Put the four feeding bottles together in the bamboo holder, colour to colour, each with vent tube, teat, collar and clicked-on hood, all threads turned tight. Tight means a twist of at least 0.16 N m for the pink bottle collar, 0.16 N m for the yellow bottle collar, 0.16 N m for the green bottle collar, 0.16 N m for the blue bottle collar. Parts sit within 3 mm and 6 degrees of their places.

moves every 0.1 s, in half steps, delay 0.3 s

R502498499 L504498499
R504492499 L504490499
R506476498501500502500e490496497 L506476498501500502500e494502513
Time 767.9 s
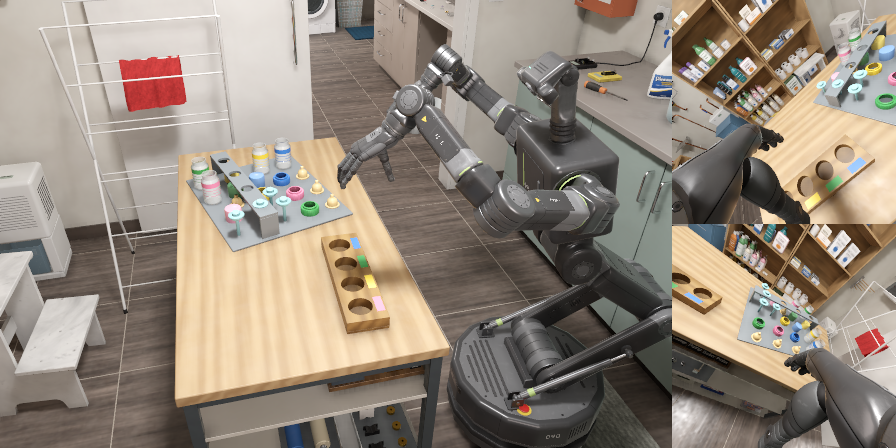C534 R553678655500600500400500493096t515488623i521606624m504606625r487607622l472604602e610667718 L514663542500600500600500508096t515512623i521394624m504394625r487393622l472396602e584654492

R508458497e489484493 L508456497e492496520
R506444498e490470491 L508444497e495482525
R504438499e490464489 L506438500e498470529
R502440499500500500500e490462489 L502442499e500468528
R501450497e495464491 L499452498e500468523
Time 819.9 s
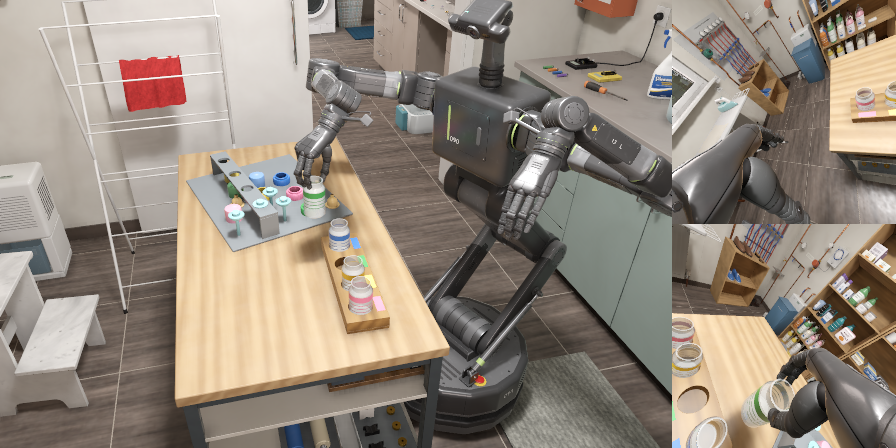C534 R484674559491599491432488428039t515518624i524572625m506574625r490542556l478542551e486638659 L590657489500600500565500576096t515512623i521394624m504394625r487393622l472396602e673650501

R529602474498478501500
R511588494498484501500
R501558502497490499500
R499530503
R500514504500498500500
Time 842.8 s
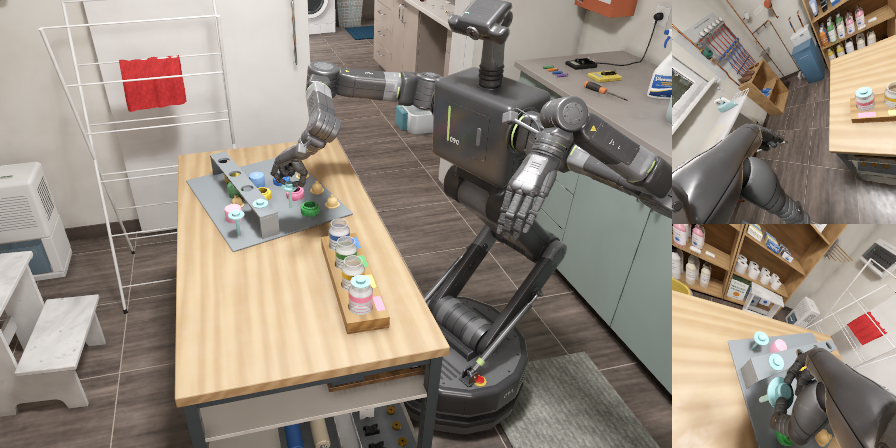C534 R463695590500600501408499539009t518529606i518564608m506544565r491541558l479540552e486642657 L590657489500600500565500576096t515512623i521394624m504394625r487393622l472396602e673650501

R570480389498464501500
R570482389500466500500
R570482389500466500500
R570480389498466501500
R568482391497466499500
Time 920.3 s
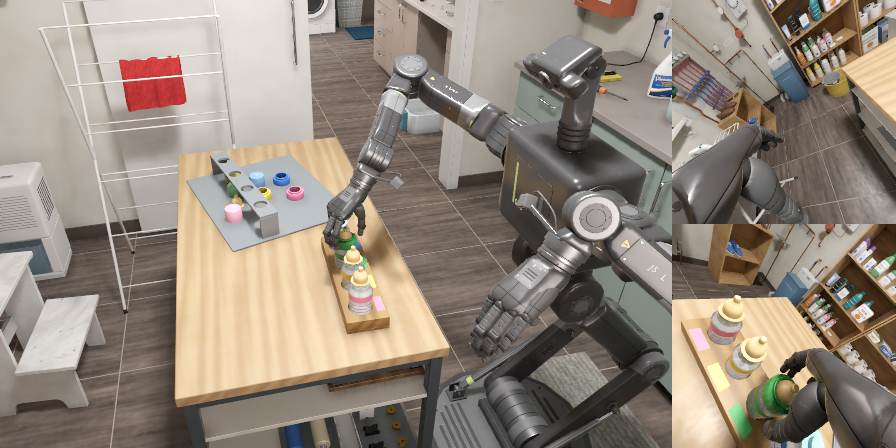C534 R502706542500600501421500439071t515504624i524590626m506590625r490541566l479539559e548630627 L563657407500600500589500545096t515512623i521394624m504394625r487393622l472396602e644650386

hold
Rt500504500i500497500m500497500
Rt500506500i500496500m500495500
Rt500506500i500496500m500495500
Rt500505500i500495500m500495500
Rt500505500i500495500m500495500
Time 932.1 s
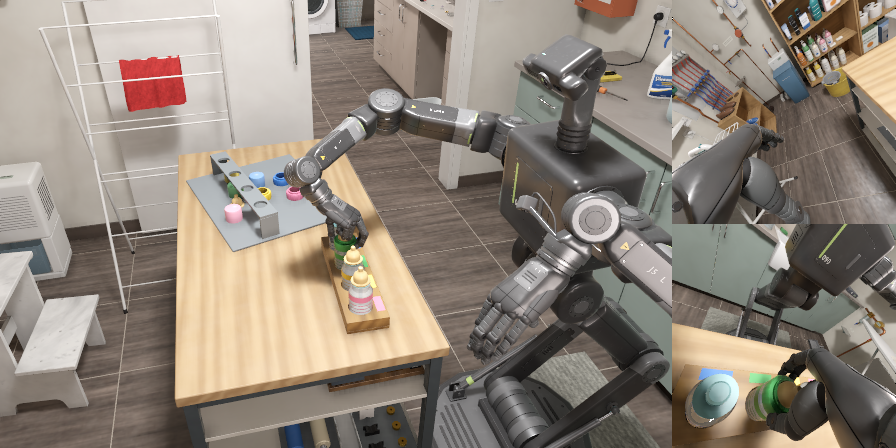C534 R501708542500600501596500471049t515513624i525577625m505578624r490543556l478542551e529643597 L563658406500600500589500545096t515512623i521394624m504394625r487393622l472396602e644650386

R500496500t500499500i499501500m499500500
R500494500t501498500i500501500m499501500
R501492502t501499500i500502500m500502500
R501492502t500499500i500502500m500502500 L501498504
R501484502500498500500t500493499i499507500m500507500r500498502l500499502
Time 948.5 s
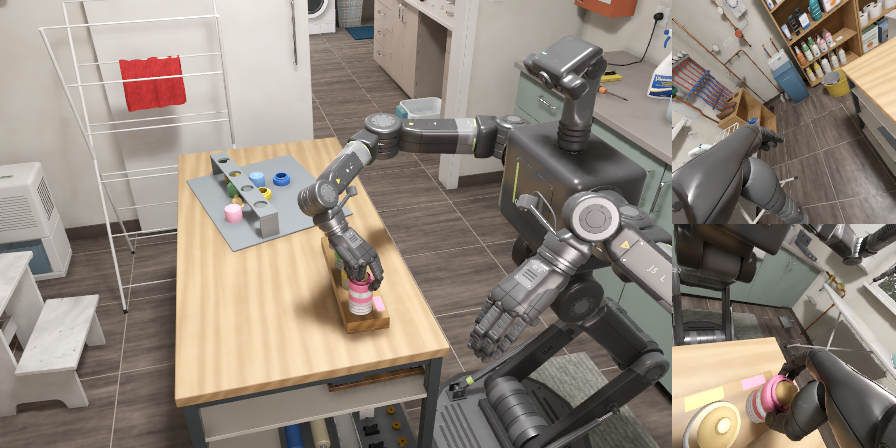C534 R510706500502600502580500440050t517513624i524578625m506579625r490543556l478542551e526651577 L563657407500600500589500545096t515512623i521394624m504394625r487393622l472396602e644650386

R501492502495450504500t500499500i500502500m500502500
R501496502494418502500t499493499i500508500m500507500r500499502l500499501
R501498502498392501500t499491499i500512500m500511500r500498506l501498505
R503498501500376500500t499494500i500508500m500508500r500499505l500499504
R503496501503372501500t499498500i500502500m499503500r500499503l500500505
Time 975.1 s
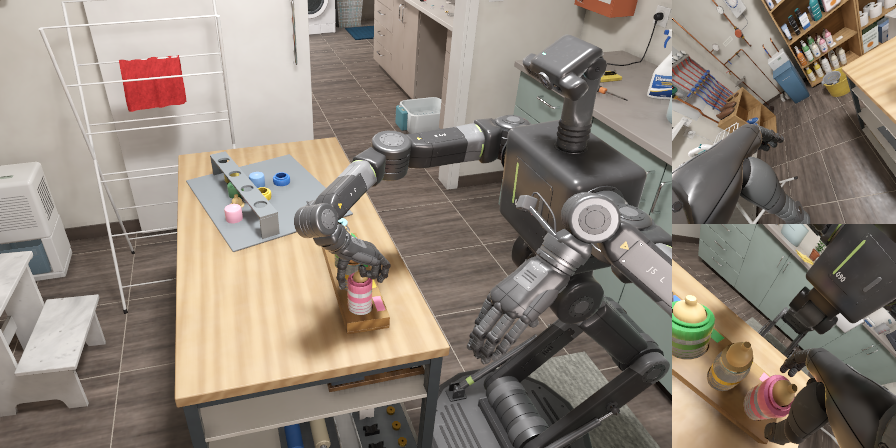C534 R509707500500600499595500530074t512502624i524589625m506592625r490540563l479540556e529652552 L563658406500600500589500545096t515512623i521394624m504394625r487393622l472396602e644650386

R501498504503396501500l500500502e497492510
R501498502500424500500e492504514
R499498503500458500500
Rl501499501
hold
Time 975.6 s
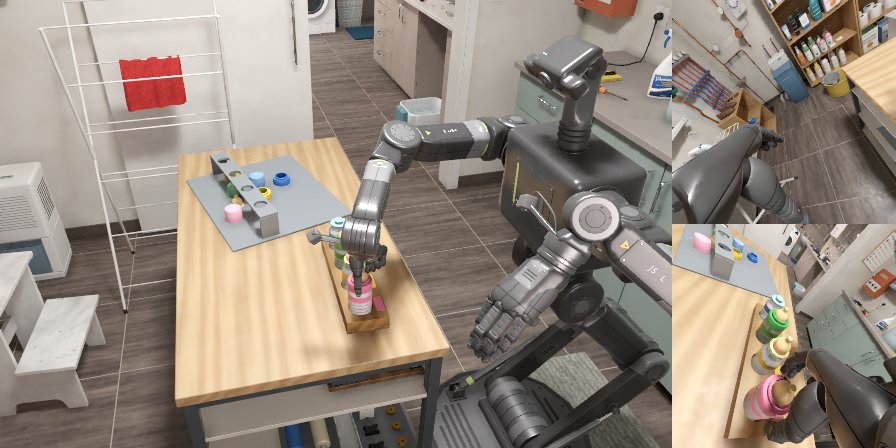C534 R510706500500600500520500598071t514504624i523589625m506590625r490540566l478540558e532643545 L563657407500600500589500545096t515512623i521394624m504394625r487393622l472396602e644650386

hold
Rt501506500i500495500m500495500
hold
Rt501506500i500495500m500495500
Rt500506500i500495500m500495500
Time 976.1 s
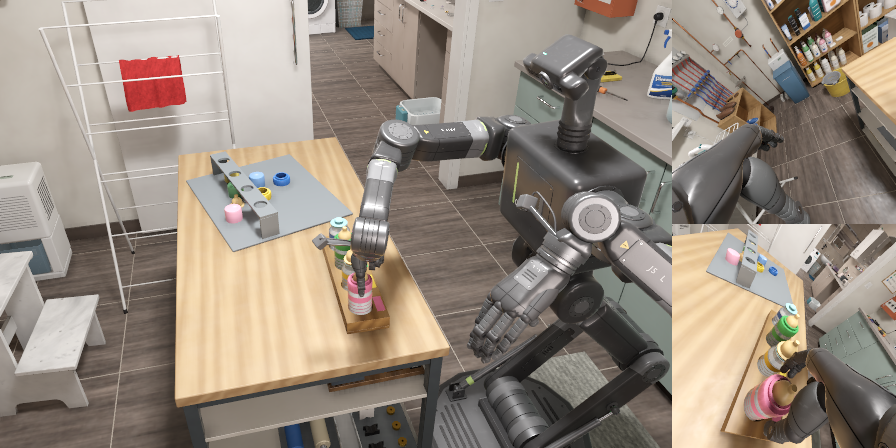C534 R510706500500600500502500600070t514504624i523589625m506590625r490540566l479539560e531643547 L563657407500600500589500545096t515512623i521394624m504394625r487393622l472396602e644650386

Ri500495500m500495500
Rt500505500i500495500m500495500
Rt500499500i501500500m500495500
Rt500501500i500499500m500499500
Rt501520497i499491499m500492498r500501498l500501498
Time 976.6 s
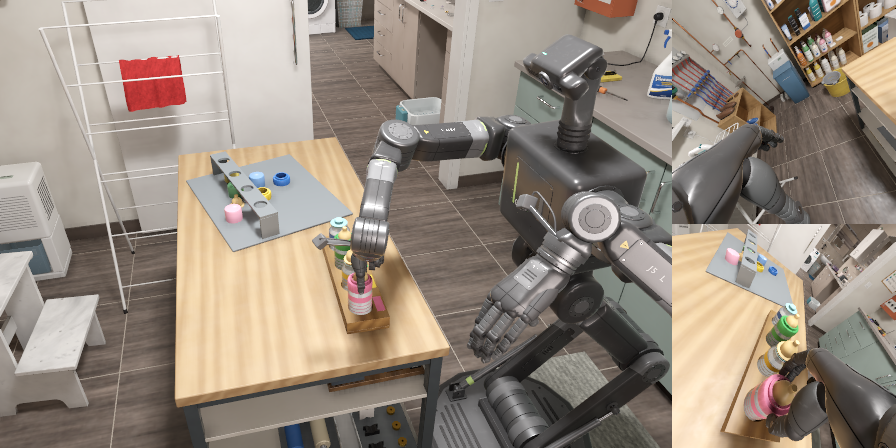C534 R510706500500600500502500600054t515512624i523582625m506581625r490540566l479539560e531643547 L563657407500600500589500545096t515512623i521394624m504394625r487393622l472396602e644650386

Rt503540490i498481497m500484495r500500497l500500497
Rt505550482i498474494m499476492l501500497
Rr500500497l501500497
R501504504500514500500t505549481i497472493m499474491r500500497
R502514506500536500500r500500497l500500498
R501524508500568500500r500500497l500500498e505522483
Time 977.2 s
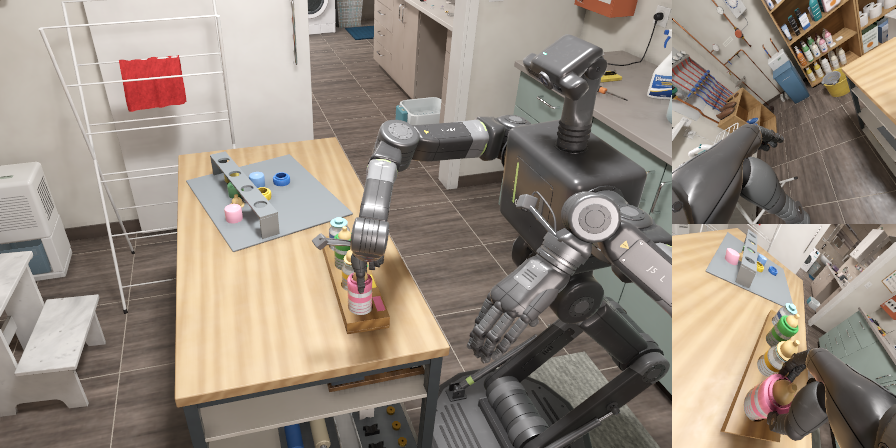C534 R510706500500600500502500600049t515515624i524580625m506579625r490540563l479539557e531643547 L563657407500600500589500545096t515512623i521394624m504394625r487393622l472396602e644650386

R502534510499600498500e502536489
R499538509499620498500t509551481i498474494r500501497l500501498
R500536506499628498500
R498528507500630500500t512552481i498477495m500478494l500501498
R498524507500632500500t514551481r499501499
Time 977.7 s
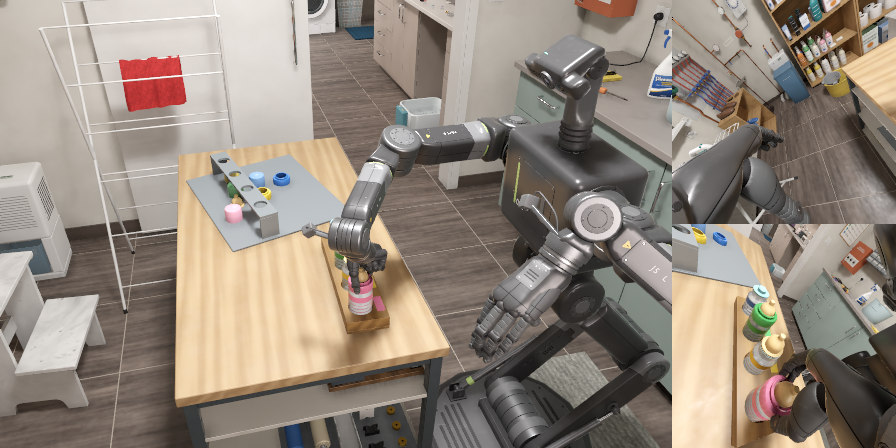C534 R510708501499600500551501586049t509513624i523577624m506577623r490540559l479539554e532646545 L563657407499600500589500545096t515512623i521394624m504394625r487393622l472396602e644650386

R498522507499614498500
R498520507501584497500
R498520507501558497500t519549483r500501499l500501499
R500518504502548499500
R498500501500498500500
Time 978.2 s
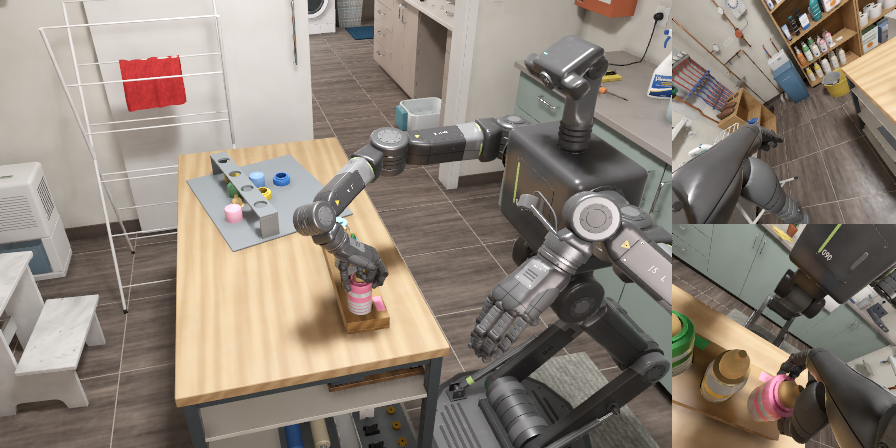C534 R510709501500600499600500502045t498516622i526575624m506577624r490541557l478541552e528652558 L563657407500600500589500545096t515512623i521394624m504394625r487393622l472396602e644650386

hold
hold
Rt515549483i495476494r500501499
hold
Rt512545487i495479495m500479494
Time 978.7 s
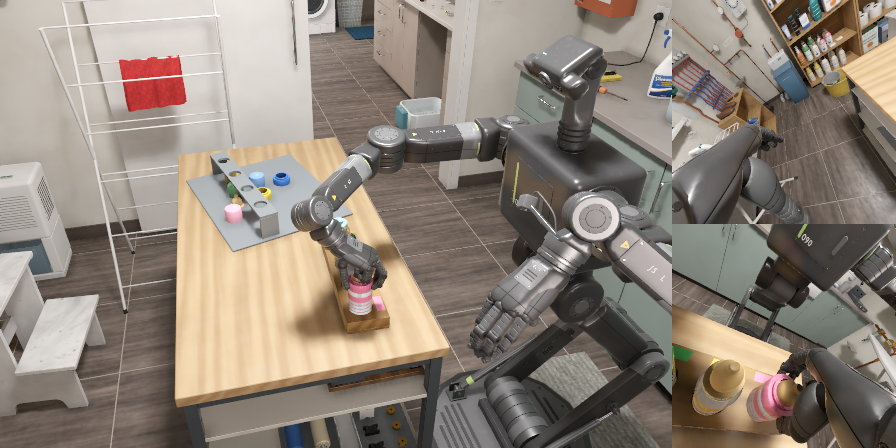C534 R510709501501600499599499490046t501516622i527576625m506577624r490542556l478542551e527653562 L563657407500600500589500545096t515512623i521394624m504394625r487393622l472396602e644650386

R500502504t506521497i498490499m500490498
R500500504t501499500i501500500m500499500r500499500
R500496504t501499500i500501500m500501500
R501494504t501498500i500502500m500501500
R501494504t501499500i500502500m500502500
R501494502t501497500i500504500m500503500
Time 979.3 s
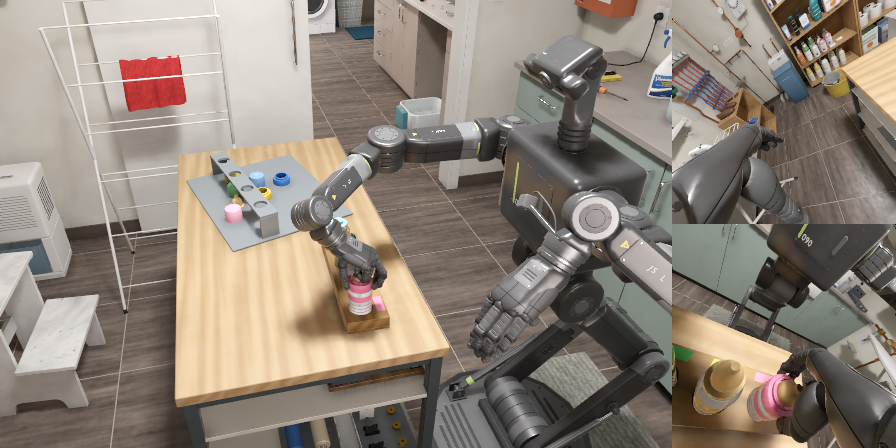C534 R510709501501600500599499490048t501515622i527577625m506578625r490542556l478542551e527653562 L563657407500600500589500545096t515512623i521394624m504394625r487393622l472396602e644650386

R501474502500496500500t507491501i499509500m500510500r500499504l500499504
R503446501500490500500t510488501i498513500m500514500r500499503l500499503
R499412509502472499500t510491501i498510500m500512500r500499507l501498506
R492392520504454499500t507497501i498504500m500506500l500500503e515436454
R481410541504446499500m500500501r500500503l500500503e520414456
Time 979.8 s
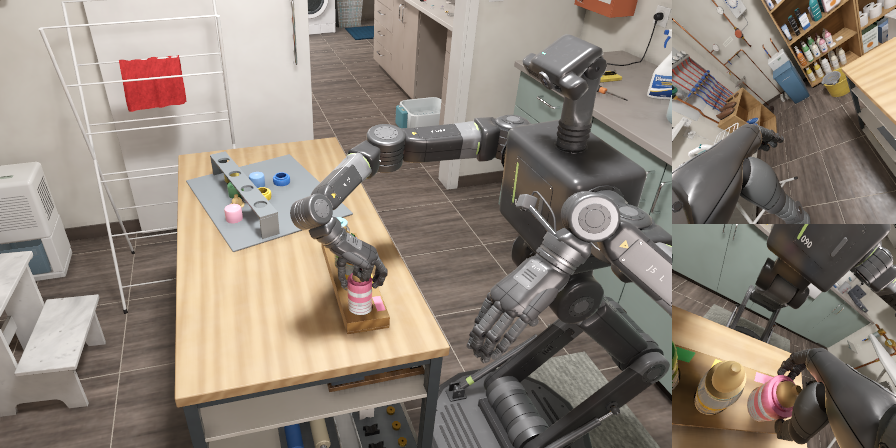C534 R509707501501600500600499490058t503509623i527583625m506583625r490541557l478541551e527652562 L563657407500600500589500545096t515512623i521394624m504394625r487393622l472396602e644650386

R470452562504450499500t502501501m500497501r500500502l500500502e524410472 Le500500500
R460482581504454499500m500497500r500500502e524424485
R451496599504452500500e518440496
R442508615504450500500r500500502l501500501e506466517
R436518626504446500500t501500500e494488541
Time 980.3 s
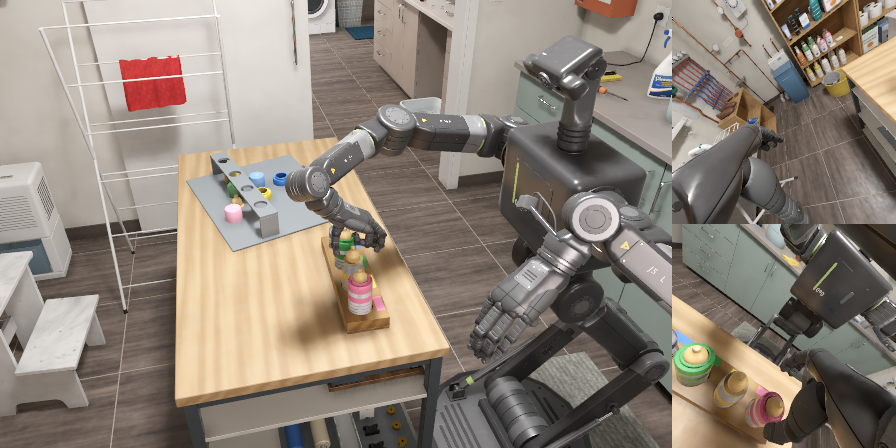C534 R507688506501600502598498521076t514502624i524592625m506594625r490540563l478540557e530635555 L563657406500600500589500545096t515512623i521394624m504394625r487393622l472396602e644650386

R435522631504444500500e485506563
R435522631504442500500l500499501e485510574
R435524631506444500500
R435522629507444502500
R437522628505444502500
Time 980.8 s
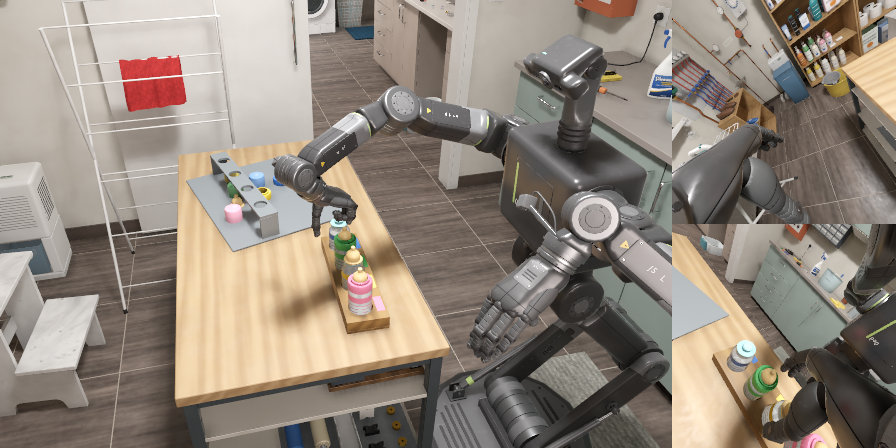C534 R491690536499600505577497564074t515502625i524592625m506591625r490540566l479540559e531627562 L563657407500600500589500545096t515512623i521394624m504394625r487393622l472396602e644650386

R435522631505442502500
R435522631503442503500e505510594
R435522629504444505500e509524603
R435522631502444506500e514534612
R435522629502444506500e519542608
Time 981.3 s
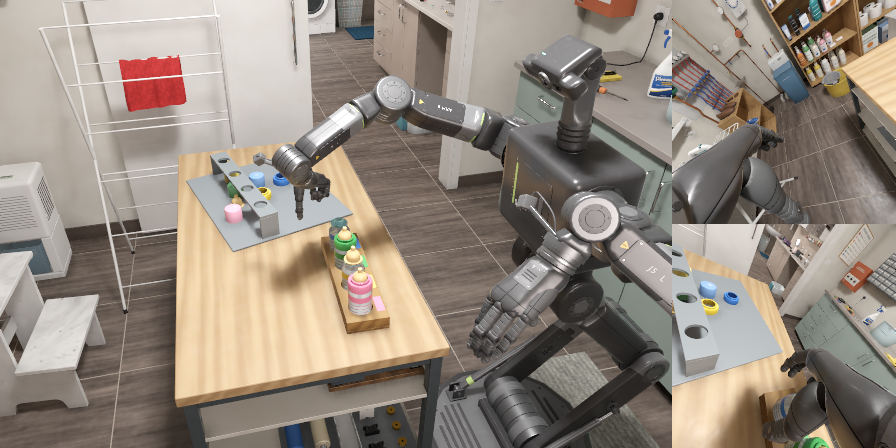C534 R475695568496600508539494592074t515502625i524592625m506591625r490540566l479539560e530627580 L563657407500600500589500545096t515512623i521394624m504394625r487393622l472396602e644650386

R435522631502442506500e528546609
R434520631501442508500e532538597
R434522631501442508500
R433520629501444508500
R435522629503444508500
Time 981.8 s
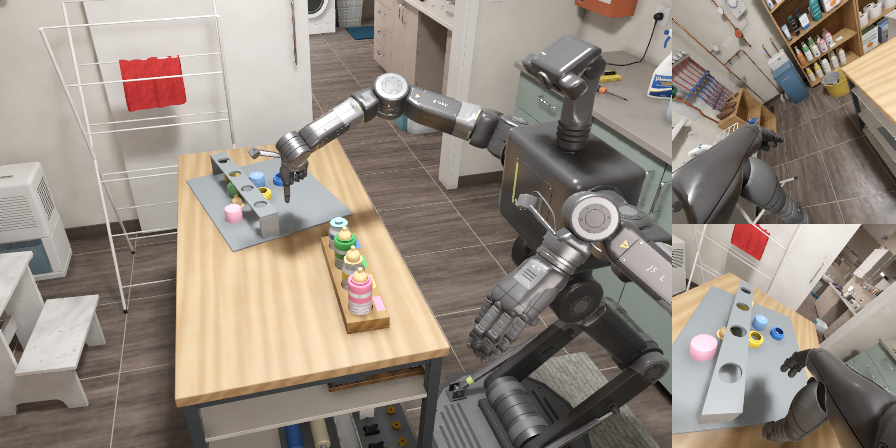C534 R459701599491599507492492599074t515502625i524592625m506591625r490540566l479539560e533635606 L563657407500600500589500545096t515512623i521394624m504394625r487393622l472396602e644650386

R437534624503440508500
R442550615500436506500
R459558586501446508500
R476554551501462508500
R490540519500478506500
